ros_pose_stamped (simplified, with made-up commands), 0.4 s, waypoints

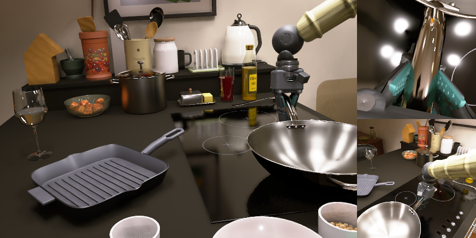R 612 -536 68, 17 8 -98, 63 -78 5, 0. Camera 1520 -211 372, -75 -60 -29, -61 79 -6
pose: {position: {x: 0.6122, y: -0.5359, z: 0.0675}, orientation: {x: -0.937, y: -0.335, z: -0.096, w: 0.009}}
gripper: {position: 0.0000}

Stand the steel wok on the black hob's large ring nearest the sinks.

pose: {position: {x: 0.6125, y: -0.5349, z: 0.0661}, orientation: {x: -0.939, y: -0.334, z: -0.081, w: 0.027}}
gripper: {position: 0.0320}
